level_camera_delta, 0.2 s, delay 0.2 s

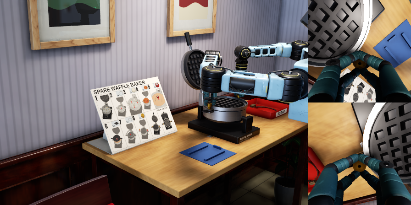R 454 489 1856, 0 100 0, -91 0 -41, 0, tips 19 -8 130, 19 4 129, -19 6 131, -19 -5 130. L 271 488 1677, 0 100 0, -2 0 -100, 0, tips 20 2 129, 19 -5 130, -19 -2 130, -19 5 130. Base. Camera 664, 0 28 96, 100 -1 0

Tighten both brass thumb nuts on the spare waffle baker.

R500499500500497500519t500491501i500516501m500510500r500487501 L500500500500497500520t499518503i500486501m500482502r500515501 B500500500
